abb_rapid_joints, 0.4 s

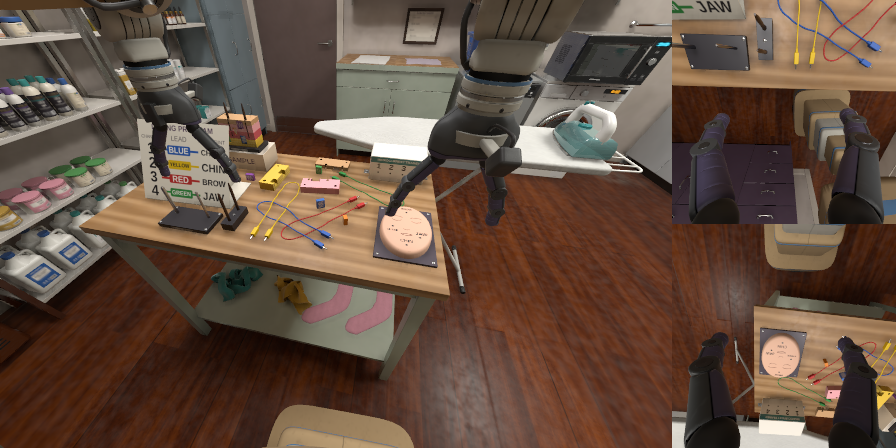R joints 141 1 -113 76 -84 51 68, 396 -106 234, 0 0 -100, 0 100 0, 126, tips 0 -74 146, 0 74 147. L joints 141 16 -146 65 -80 57 -150, 464 336 224, 0 0 -100, 0 -100 0, 126, tips 0 75 146, 0 -74 147. Torso joints 406. Base. Camera 113 13 460, 72 10 -69, 14 -99 0
T_ROB_R: MoveAbsJ [140.6,0.5,-112.6,76.0,-84.0,50.9,68.3], vmax, fine, tool0;
T_ROB_R: g_MoveTo 126.1;
T_ROB_R: Set_thumb [0.0,-74.4,146.1];
T_ROB_R: Set_index [0.0,73.6,146.7];
T_ROB_L: MoveAbsJ [141.1,15.6,-146.1,64.6,-80.0,56.9,-150.0], vmax, fine, tool0;
T_ROB_L: g_MoveTo 126.1;
T_ROB_L: Set_thumb [0.0,74.5,146.0];
T_ROB_L: Set_index [0.0,-74.1,146.5];
Set_torso [406.0];
Set_base [0.0,0.0,0.0];

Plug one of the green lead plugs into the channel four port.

T_ROB_R: MoveAbsJ [140.4,-0.1,-113.1,75.2,-83.9,51.2,67.8], vmax, fine, tool0;
T_ROB_L: MoveAbsJ [140.7,15.5,-146.6,64.0,-79.8,57.2,-150.3], vmax, fine, tool0;
Set_base [19.7,25.1,4.4];
